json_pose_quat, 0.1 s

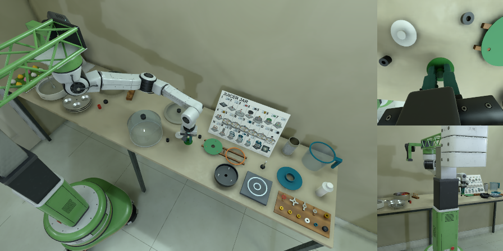R 527 -529 894, 0 -1 -100, 34 -94 1, 16. Base. Camera -150 -815 1977, 57 24 -79, 45 -89 4
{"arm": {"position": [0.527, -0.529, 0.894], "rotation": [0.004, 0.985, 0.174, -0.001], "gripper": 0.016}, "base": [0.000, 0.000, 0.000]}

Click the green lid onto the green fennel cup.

{"arm": {"position": [0.537, -0.503, 0.939], "rotation": [0.001, 0.985, 0.174, -0.001], "gripper": 0.007}}
